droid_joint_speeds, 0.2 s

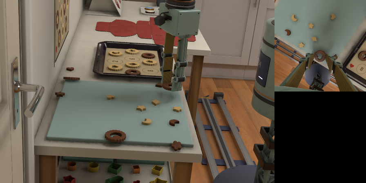R joints -29 39 134 1 7 3, 509 264 868, 0 0 -100, 42 -91 0, 55. Torso joints 160. Camera 685 1638 1399, -4 -92 -39, -100 2 7

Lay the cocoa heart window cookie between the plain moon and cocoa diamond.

[0.21, -0.02, 0.03, 0.01, -0.02, 0.48, 0.70, 0.000]
